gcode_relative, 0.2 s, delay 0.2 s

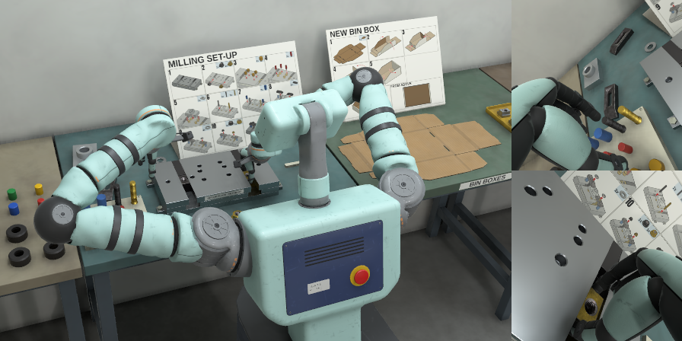R 508 -4 47, 3 -2 -100, 100 -4 3, 21, tips 13 16 104, 14 61 105, 5 38 53. L 420 295 202, 0 0 -100, -97 -23 0, 30, tips 13 -10 105, 12 -69 106, 5 -36 62. Base. Camera -820 530 1135, 74 -31 -60, -36 -93 4

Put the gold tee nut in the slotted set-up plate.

T1 G91 G1 X0.5 Y-0.3 Z-0.1 A0.0 B0.0 C0.0 S23.9
T1 M100 (thumb) -0.3 -7.3 1.0
T1 M100 (index) -0.4 8.0 1.1
T2 G91 G1 X0.0 Y0.0 Z0.0 A0.0 B0.0 C0.0 S29.9
